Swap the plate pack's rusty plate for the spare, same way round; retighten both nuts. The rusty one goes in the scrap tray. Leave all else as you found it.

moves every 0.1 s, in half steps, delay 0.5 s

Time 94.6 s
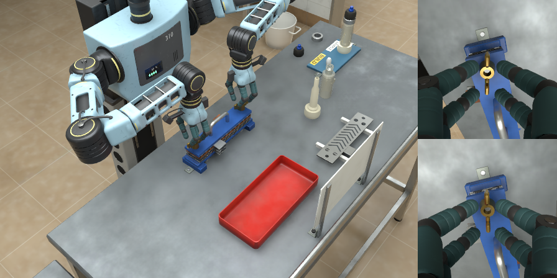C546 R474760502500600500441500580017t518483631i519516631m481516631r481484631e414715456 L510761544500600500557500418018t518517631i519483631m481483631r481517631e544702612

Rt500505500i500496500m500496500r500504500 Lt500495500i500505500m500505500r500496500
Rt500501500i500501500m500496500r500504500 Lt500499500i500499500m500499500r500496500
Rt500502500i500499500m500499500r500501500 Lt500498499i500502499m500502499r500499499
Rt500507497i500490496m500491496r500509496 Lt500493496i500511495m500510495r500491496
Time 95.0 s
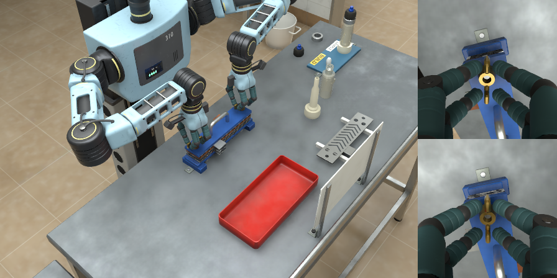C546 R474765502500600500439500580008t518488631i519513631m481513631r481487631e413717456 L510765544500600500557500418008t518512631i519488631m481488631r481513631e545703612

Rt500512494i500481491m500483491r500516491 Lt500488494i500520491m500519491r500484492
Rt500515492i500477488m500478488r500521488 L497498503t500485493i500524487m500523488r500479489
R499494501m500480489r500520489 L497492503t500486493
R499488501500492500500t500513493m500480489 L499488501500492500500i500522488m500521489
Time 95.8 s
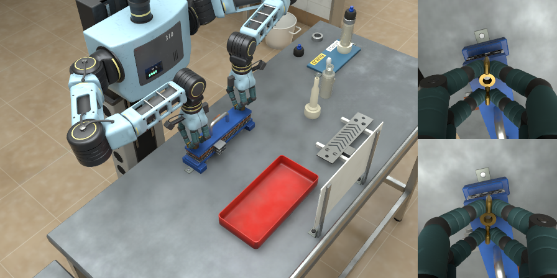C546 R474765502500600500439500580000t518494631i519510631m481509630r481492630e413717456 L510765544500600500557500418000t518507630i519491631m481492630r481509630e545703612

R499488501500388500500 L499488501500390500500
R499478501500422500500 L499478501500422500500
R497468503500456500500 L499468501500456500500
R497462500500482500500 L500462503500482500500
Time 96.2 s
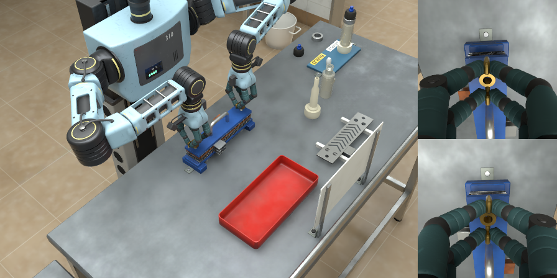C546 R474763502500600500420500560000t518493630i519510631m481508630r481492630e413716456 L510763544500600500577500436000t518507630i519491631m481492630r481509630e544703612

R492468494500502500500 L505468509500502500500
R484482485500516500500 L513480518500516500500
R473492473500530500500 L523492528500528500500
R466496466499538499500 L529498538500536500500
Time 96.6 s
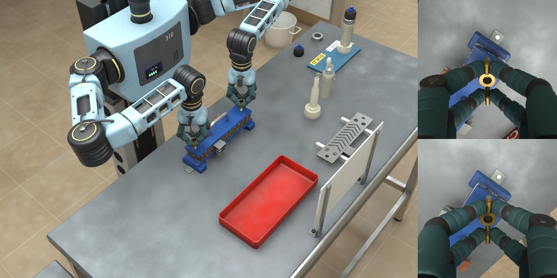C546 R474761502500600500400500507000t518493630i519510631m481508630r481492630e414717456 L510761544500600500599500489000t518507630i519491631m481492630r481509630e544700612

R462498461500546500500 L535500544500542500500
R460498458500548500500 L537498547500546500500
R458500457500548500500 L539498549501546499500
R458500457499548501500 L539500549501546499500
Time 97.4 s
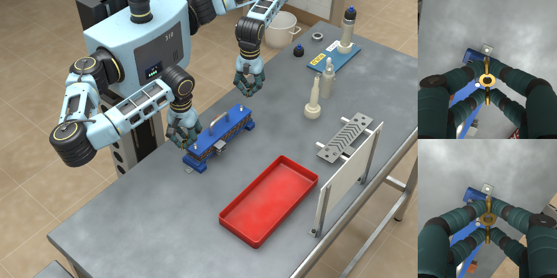C546 R466757493501600500406500534000t518493630i519510631m481508630r481492630e401716455 L518757553500600499593500463000t518507630i519491631m481492630r481509630e543703626

R478598479500524500500 L516602521e497534521
R488614489 L507614510
R494610497 L501606504
R497594500 L497588503
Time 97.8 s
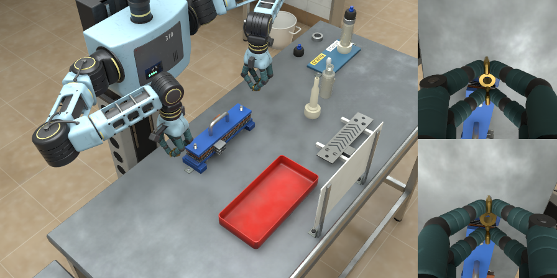C546 R460758486501600500418500558000t518493630i519510631m481508630r481492630e391716456 L525758560500600500581500441000t518507630i519491631m481492630r481509630e541707635

R497570503 L497564503
R497550503 L497546503
R498528504
L499512501
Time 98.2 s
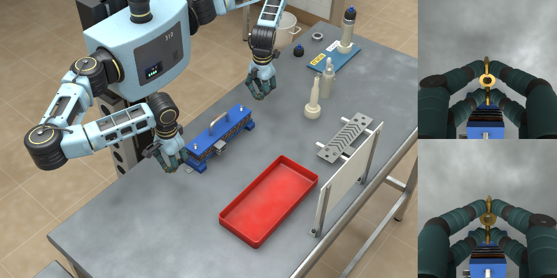C546 R458772483500600500425500566000t518493630i519510631m481508630r481492630e386720456 L527773563499600500576501435000t518507630i519491631m481492630r481509630e541711638

hold
hold
Rt500510495i500483491m500485492r500514493 Lt500490495i500517491m500516492r500484492
Rt500503499i500494498m500495498r500505498 Lt500497499i500506498m500505498r500494498
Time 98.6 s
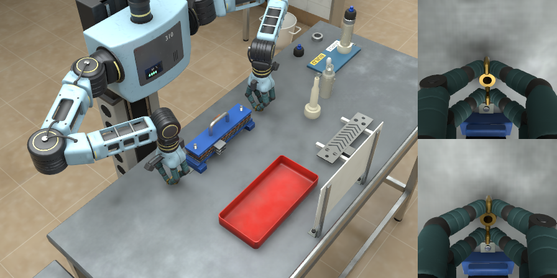C546 R457784483500600500425500566000t518493630i519510631m481508630r481492630e386724457 L527784563500600500576500435000t518507630i519491631m481492630r481509630e542715637

Rt500499500i500501500m500501500r500499500 Lt500501500i500499500m500499500r500501500
Rt500497500i500503500m500503500r500497500 Lt500503500i500497500m500497500r500503500
Rt500496500i500505500m500505500r500495500 Lt500505500i500495500m500496500r500505500
hold
Rt500496500i500502500m500502500r500498500 L499500501m500497500r500502500
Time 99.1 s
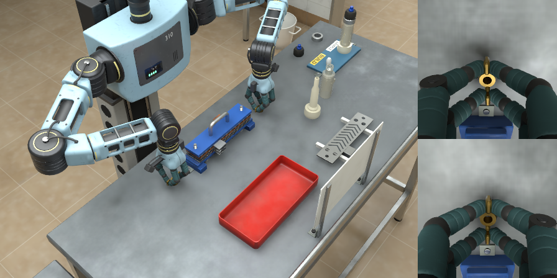C546 R457785483500600500425500566000t518493631i519510630m481509630r481492630e386725457 L527785563500600500576500435000t518508630i519491631m481492630r481509630e542715636

Rt500497500m500501500r500499500 Lt500502500r500501500
R499496501t500495500i500502500m500503500r500497500 L499498501t500504500i500497500m500495500r500503500
R499480501 L499488501i500497500r500504500
R499458501t500494500i500505500m500506500r500494500 L499476501t500506500i500495500m500494500r500506500
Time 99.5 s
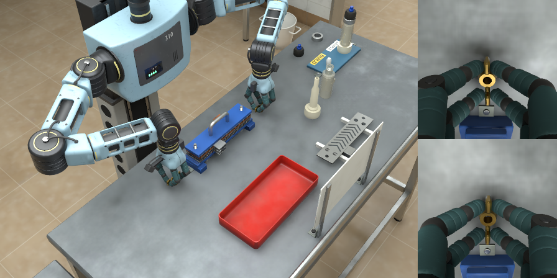C546 R457785484500600500425500566007t518490631i519513631m481512630r481489630e386725457 L527785563500600500576500435007t518511631i519488631m481489631r481512631e542715636

R499434501t500496500 L499464501i500496500
R499420501t500494500i500507500m500506500r500493500 L499460501t500505500i500494500m500494500r500506500
R499412501e507466496 L499460501m500496500
R500410503t500494500i500506500m500506500r500494500 L499460501t500505500i500494500m500494500r500505500
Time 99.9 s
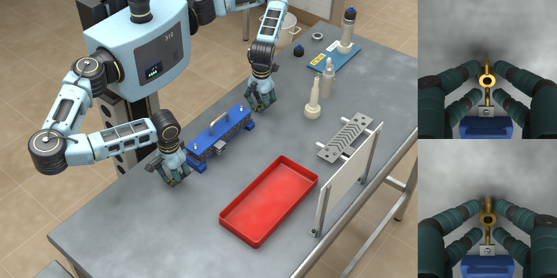C546 R457785484500600500425500566013t518485631i519515631m481514631r481486630e386725457 L527785563500600500576500435013t518515631i519485631m481486631r481514631e542716636

R505412509 L500462503i500496500m500496500r500504500
R512418516t500494500i500506500m500507500r500494500 L503462506t500505500i500495500m500494500r500505500
R524428530t500496500 L504464507t500504500m500496500r500504500
R536440543t500495500i500506500m500506500r500494500 L507464510t500505500i500495500m500495500r500506500
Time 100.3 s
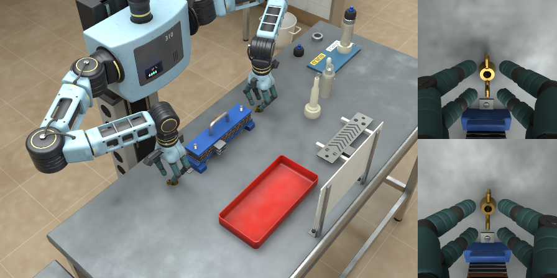C546 R457775484501600500425501566027t518478631i519521631m481521631r481479630e386721456 L527780563500600500576500435026t518521631i519479631m481479631r481521631e541714637

R555456564 L508468512i500496500
R568472581t500495500i500506500m500506500r500494500 L511468515t500505500i500494500m500494500r500506500
R581484596 L512470516
R588492607500500500500t500494500i500506500m500506500r500494500 L515472519t500505500i500494500m500494500r500505500
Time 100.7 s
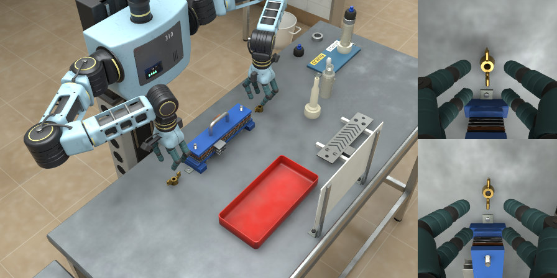C546 R459761485501600500425501566039t518472631i519527631m481527631r481473631e389716456 L527774563500600500576500435037t518527631i519473631m481473631r481526631e541712639

R592498611t500496500e643478536 L516474521t500504500r500504500
R592500611t500495500i500506500m500505500r500494500 L516474523t500506500i500494500m500495500r500506500
R588506607i500504500 L516474523m500496500
R579512596t500496500i500505500m500505500r500495500 L516476523t500505500i500495500m500495500r500506500
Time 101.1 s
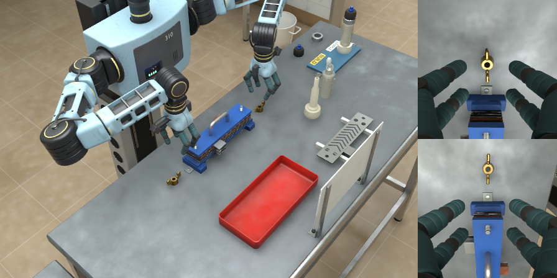C546 R466754493500600500425500566048t518468631i519532631m481532631r481468631e401714455 L528769564500600500576500435046t518531631i519469631m481469631r481531631e540712640

R556528568i500503500 L517476522i500496500m500496500r500504500
R531540540 L516476521
R511536515 L511482515m500498500
R500524503
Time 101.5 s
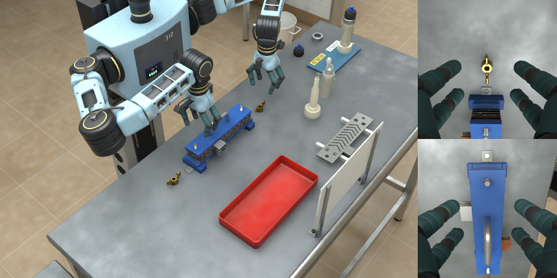C546 R483753512499600499425500566061t518461631i519538631m481538631r481462631e430709462 L531764568500600500576500435059t518538631i519463631m481463631r481537631e538712645

hold
hold
hold
hold
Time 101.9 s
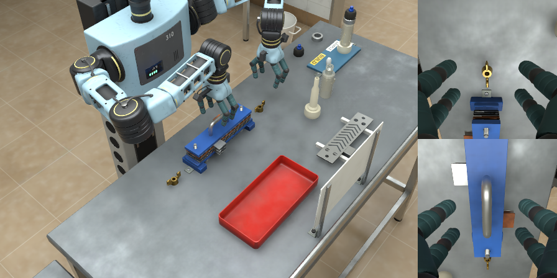C546 R492757523499600499425500566067t518459631i519541631m481542631r481458631e439710468 L534761571500600499576500435066t518541631i519459631m481459631r481541631e536712648

hold
hold
R496498498 L494498497
hold
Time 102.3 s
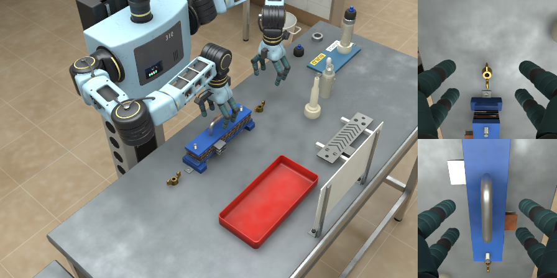C546 R492760523500600500425500566067t518458631i519542631m481542631r481458631e440711468 L535760572500600500576500435067t518542631i519458631m481458631r481542631e536712649

hold
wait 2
R497518500
R497540500
R497562500
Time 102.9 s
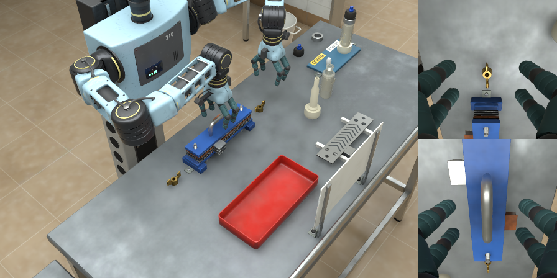C546 R492760523500600500425500566067t518458631i519542631m481542631r481458631e439711468 L535760572500600500576500435067t518542631i519458631m481458631r481542631e536712648

R499572499
R497566500
R497550500
R496530501
hold
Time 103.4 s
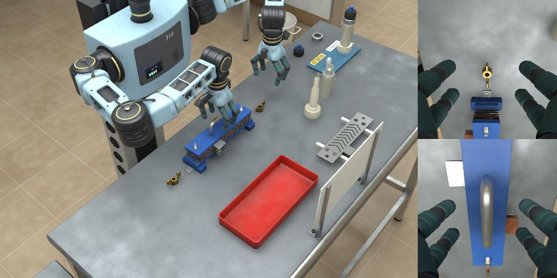C546 R492765523500600500425500566067t518458631i519542631m481542631r481458631e439714468 L535760572500600500576500435067t518542631i519458631m481458631r481542631e536712648

hold
R497500500t500506500i500494500m500493500r500507500
Rt500503500i500495500m500495500r500505500
Rt500513499i500479498m500479498r500521498
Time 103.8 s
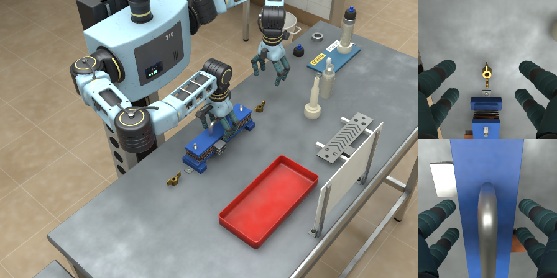C546 R492773523500600500425500566067t518458631i519542631m481542631r481458631e439717467 L535760572500600500576500435067t518542631i519458631m481458631r481542631e536712648

Rt500505500i500495500m500495500r500505500
Rt500501500
Rt500513498i500480496m500480496r500521496
Rt500525493i500462487m500462487r500538487
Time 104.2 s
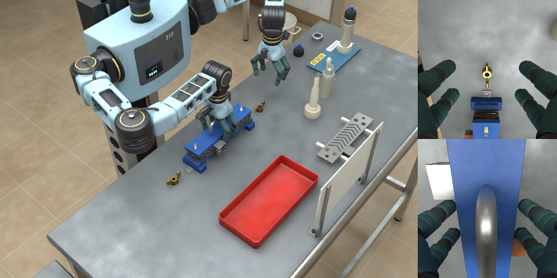C546 R492774523500600500425500566062t518461631i519539631m481540631r481461631e439718467 L535760572500600500576500435067t518542631i519458631m481458631r481542631e536712648

Rt500532489i500453479m500453479r500547479
Rm500454480r500546480
Rt500529491i500455480m500455481r500544481
R497498500500500500500t500527492i500456482m500457482r500542482
Ri500457483m500458483r500541483
R497496500t500526493i500458484m500458484r500541484
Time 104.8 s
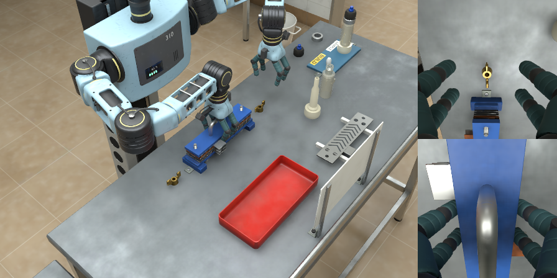C546 R492775523500600500425500566051t518467630i519534631m481534631r481467631e439718467 L535760572500600500576500435067t518542631i519458631m481458631r481542631e536712648

R497484500m500459484
R497468500i500459484r500540485
R497452500
R497438500
R496416501
R493408498 L493498498
R476414479 L481498482
R453434454 L464500463e521480457
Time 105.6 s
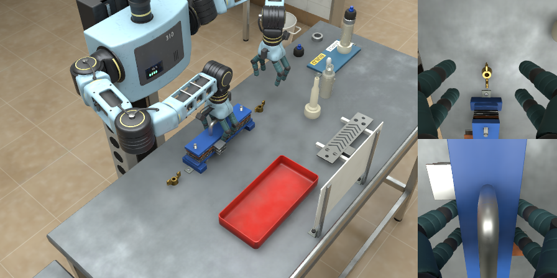C546 R492774523500600500425500566051t518467630i519534631m481534631r481467631e439718467 L535760572500600500576500435067t518542631i519458631m481458631r481542631e536712648

R432456427 L446500443e527468435
R417474411 L434500430
R409486405 L432498427
R406492405 L432500427
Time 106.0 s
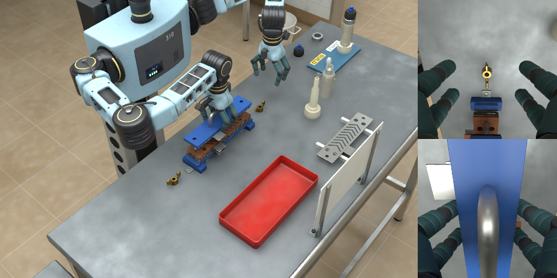C546 R492763523500600500425500566051t518467630i519534631m481534631r481467631e439713467 L535760572500600500576500435067t518542631i519458631m481458631r481542631e536712648

R407494406 L432500427
R407494406 L432502427
R407494406 L430502426
R407494406 L432502427
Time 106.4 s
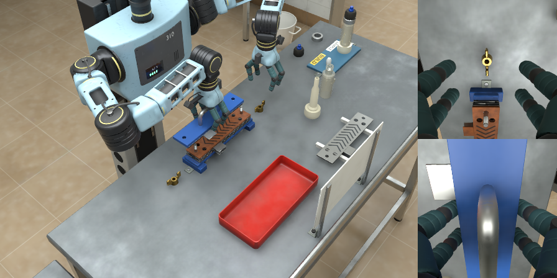C546 R484755513500600500425500566051t518467630i519534631m481534631r481467631e428711461 L528760564500600500576500435067t518542631i519458631m481458631r481542631e540708640

R407494406 L432504427e494476395
R407494406t500525493r500539485 L432504427e488480395
R408492407 L433504429
R408492407 L434504430
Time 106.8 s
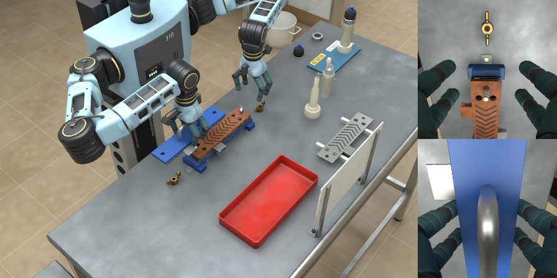C546 R469755498501600500425500566051t518467630i519534631m481534631r481467631e406713455 L518760552500600500576500435067t518542631i519458631m481458631r481542631e544704624

R415492412 L438506435
R422492420 L445506439
R435492434 L454504450
R449490449 L464502463
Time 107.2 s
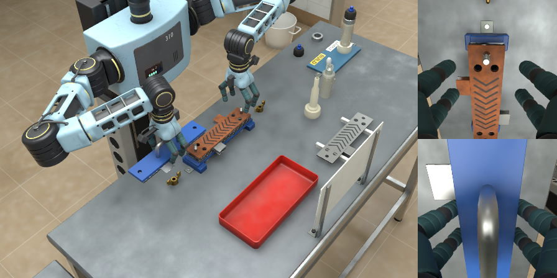C546 R453756480500600501425500566051t518467630i519534631m481534631r481467631e378716458 L505761538500600501576500435067t518542631i519458631m481458631r481542631e543699602

R468490470 L477502478
hold
hold
hold
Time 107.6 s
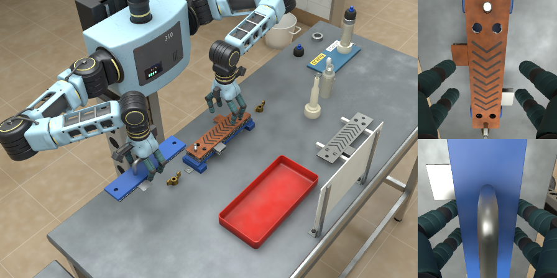C546 R439756466500600501425500566051t518467630i519534631m481534631r481467631e363717465 L496762527500600501576500435067t518542631i519458631m481458631r481542631e539699588

L500498506
hold
hold
hold
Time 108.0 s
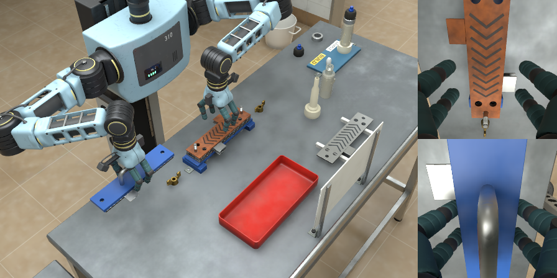C546 R434756460500600501425500566051t518467630i519534631m481534631r481467631e360717468 L492762522500600500576500435067t518542631i519458631m481458631r481542631e537699584

R501490507 L501498507
L502498509
L502498509
R501490507
hold
